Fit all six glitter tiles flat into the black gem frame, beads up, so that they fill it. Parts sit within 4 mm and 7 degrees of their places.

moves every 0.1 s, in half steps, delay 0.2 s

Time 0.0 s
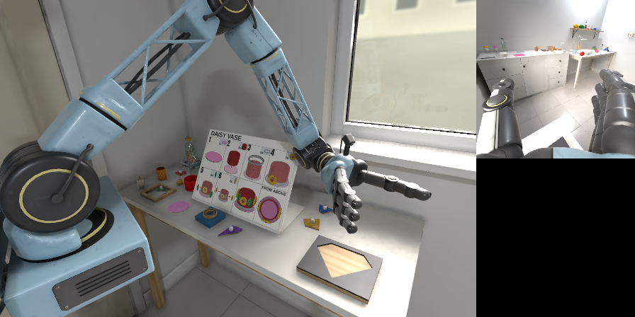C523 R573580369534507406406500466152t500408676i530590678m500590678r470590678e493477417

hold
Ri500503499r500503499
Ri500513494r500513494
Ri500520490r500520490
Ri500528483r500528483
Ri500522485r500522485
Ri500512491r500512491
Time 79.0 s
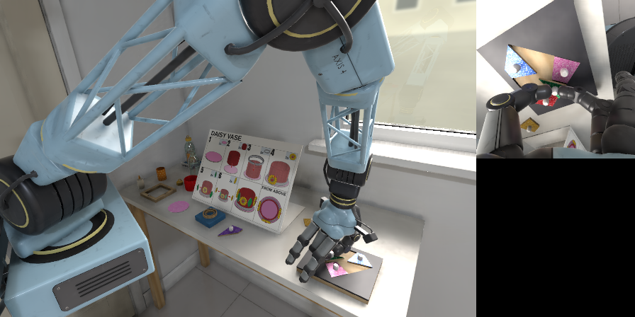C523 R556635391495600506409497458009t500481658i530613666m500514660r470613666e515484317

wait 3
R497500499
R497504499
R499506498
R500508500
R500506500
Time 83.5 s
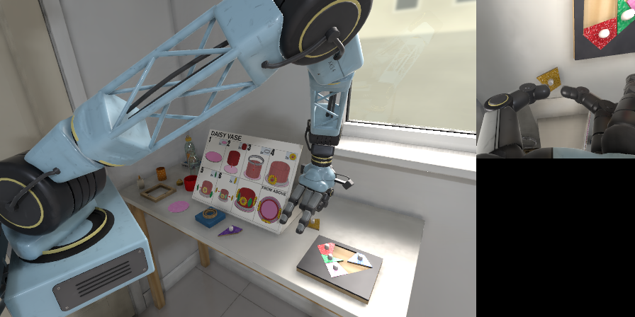C523 R555628434494600501427496432018t500478658i530625657m500519660r470624657e524489345

R501526502
R500512500
hold
hold
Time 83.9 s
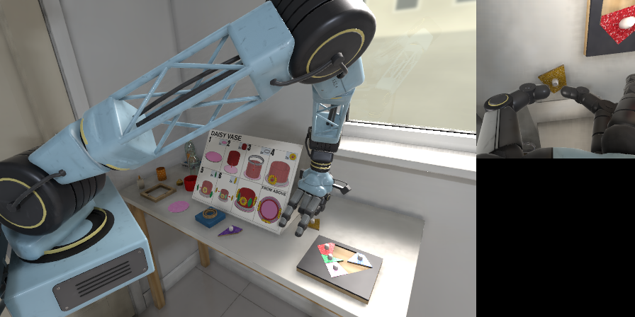C523 R555634436491600501428494431018t500478658i530625657m500519660r470624657e528496349

hold
hold
R501508497501498502500
R503518496
R503524496
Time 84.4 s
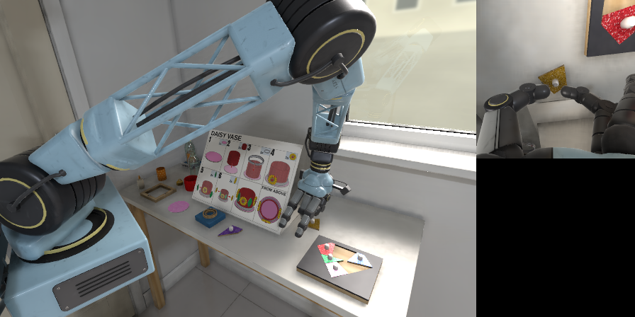C523 R555634436492600501428495431018t500478658i530625657m500519660r470624657e528496349

R500522500
R497516499
R499512498
hold
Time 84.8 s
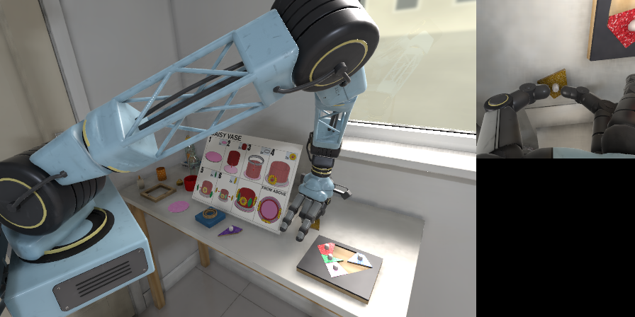C523 R555638436491600501429494430018t500478658i530625657m500519660r470624657e529499349

R500502500
hold
hold
Rt500500501
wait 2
Rt500503501m500496500
Rt500505500m500495499
Rm500495500
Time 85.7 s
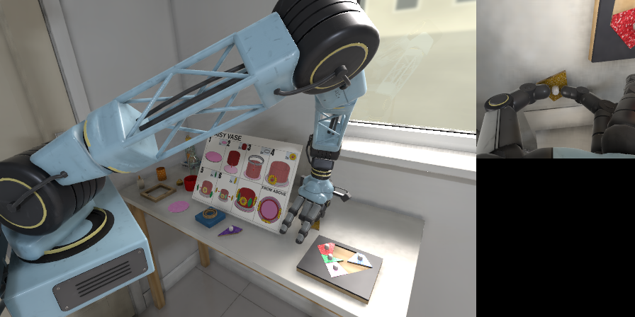C523 R555640436491600501429494430017t500479658i530625657m500519660r470624657e529500349

Rt500504500m500495500
Rt500499500i500499501m500498499r500499501
Rt500499499i500495504m500498498r500496504
Ri500494505r500494505
Rt500501500i500493505m500497499r500493506
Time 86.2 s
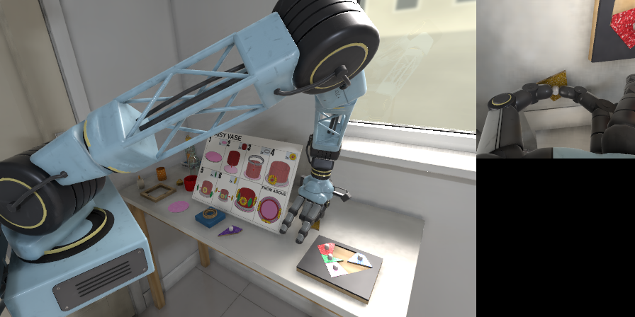C523 R555640436491600501429494430010t500482658i530624657m500515661r470624657e529500349

R501496502i500495504
R501488502i500495504r500495504
R502474499
R502458495500496496500
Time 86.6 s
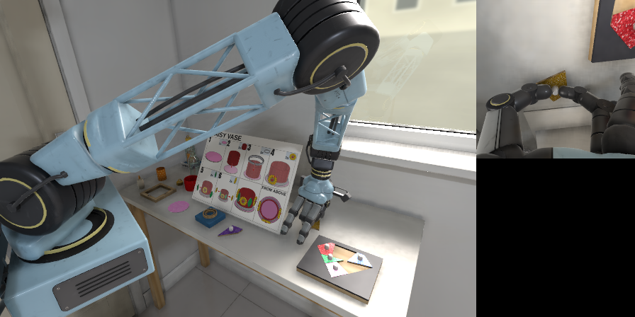C523 R555640436491600501429494430010t500481658i530617663m500515660r470618663e529500349

R503454489501488490500
R508460485501480486500
R510474476500474484500t500502499i500499501r500499501
R513482473498470480500
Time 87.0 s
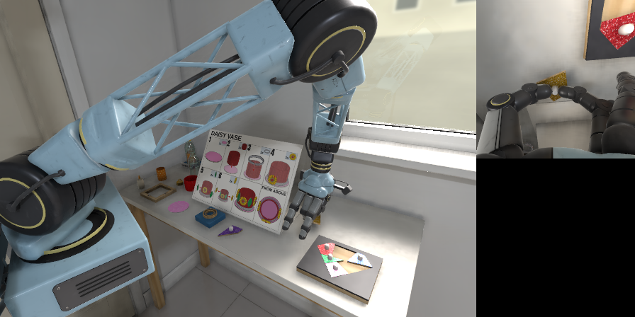C523 R555633435494600501431497428010t500481658i530614665m500515660r470615665e527494347

R512486468498464479500
R517484459495460478500r500501499
R520482448492452481500
R521478438490444485500
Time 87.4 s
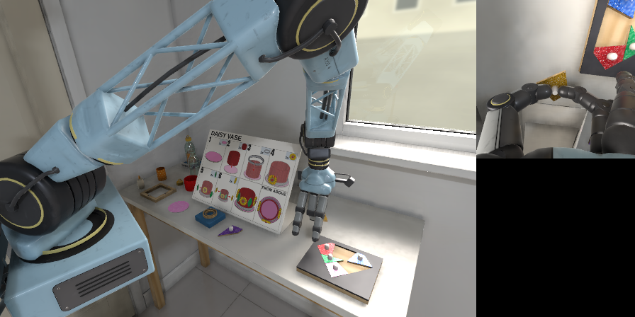C523 R558628430507600501448505415010t500482658i530613666m500515660r470614666e522486345

R521480430486440491500r500499500
R519490422483440498500
R518496424483444507500e496512438
R515496431485448515500e507536424
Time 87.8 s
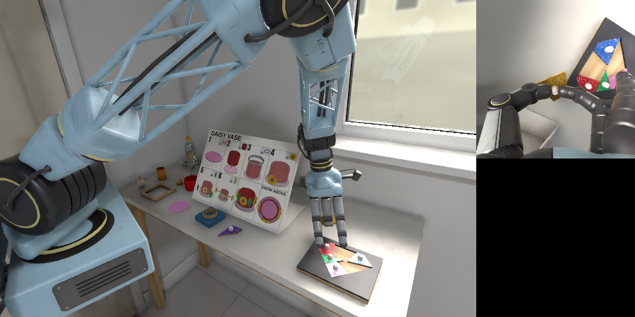C523 R563625418518598499484502401010t500482658i530613666m500515660r470614665e517480337

R512496434487454523500e511546424
R509500441490458528500e514550433
R506508452494464531500
R504526466497476524500
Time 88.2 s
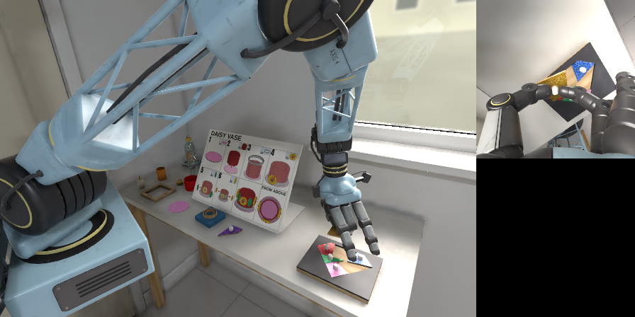C523 R566623403511599495521492403010t500482658i530613666m500515660r470613666e518486323

R503542480499486514500
R499538494
R499524498
R500510500
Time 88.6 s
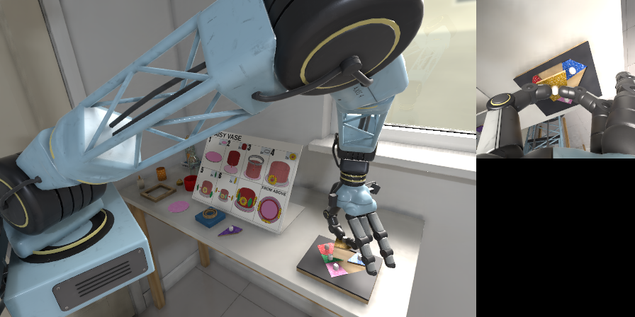C523 R567628395496600493540495409010t500482658i530613666m500515660r470613666e522496316

hold
hold
R500500500
hold
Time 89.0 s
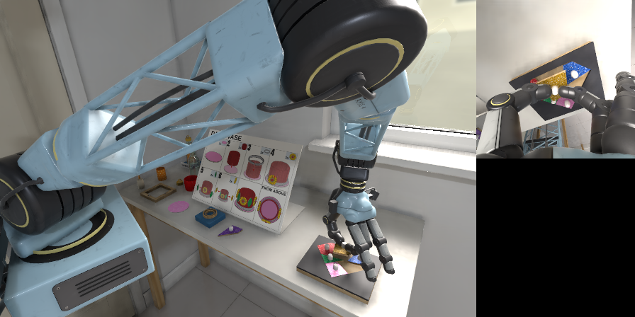C523 R566631395495600492541495409010t500482658i530613666m500515660r470613666e523498317

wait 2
R500500504500498500500
R502504508
R501510506500498500500
R499516503
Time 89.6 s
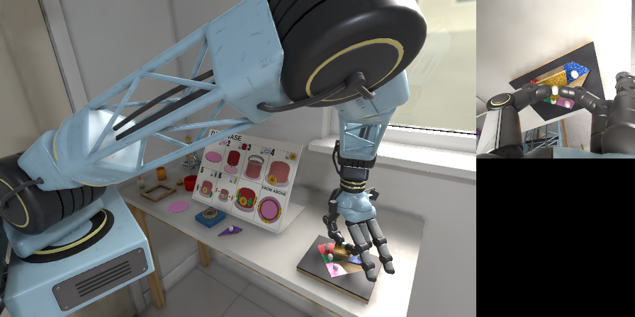C523 R566631396496600492541495409010t500482658i530613666m500515660r470613666e523498317

R498514501
hold
R500502500
hold
